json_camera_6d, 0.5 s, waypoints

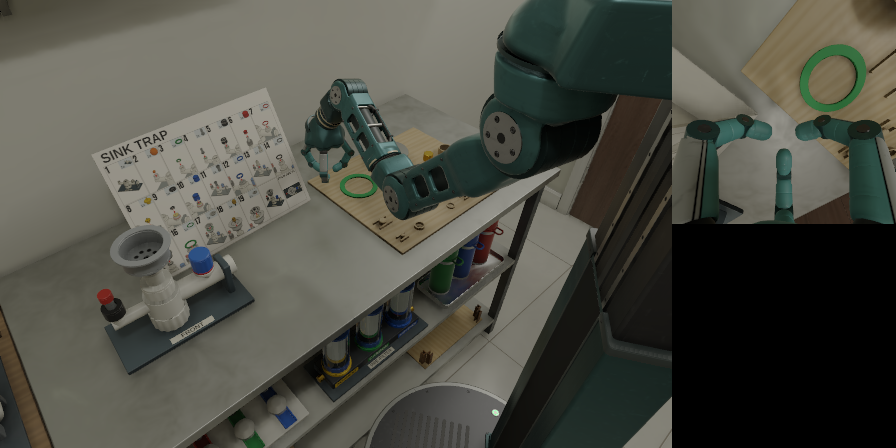R -21 -125 1170, 4 75 66, 82 35 -45, 30, tips 0 -24 136, 20 12 136, -20 11 137. Base. Camera 783, -2 -73 -68
{"arm": {"position": [-0.021, -0.125, 1.170], "rotation": [0.569, -0.565, 0.598, 0.821, 0.352, -0.449], "gripper": 0.030, "thumb": [0.000, -0.024, 0.136], "index": [0.020, 0.012, 0.136], "middle": [-0.020, 0.011, 0.137]}, "base": [0.000, 0.000, 0.000]}

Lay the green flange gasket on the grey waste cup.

{"arm": {"position": [0.014, -0.109, 1.218], "rotation": [0.649, -0.527, 0.549, 0.759, 0.405, -0.509], "gripper": 0.030, "thumb": [0.000, -0.024, 0.136], "index": [0.020, 0.012, 0.136], "middle": [-0.019, 0.012, 0.137]}, "base": [0.000, 0.000, 0.000]}
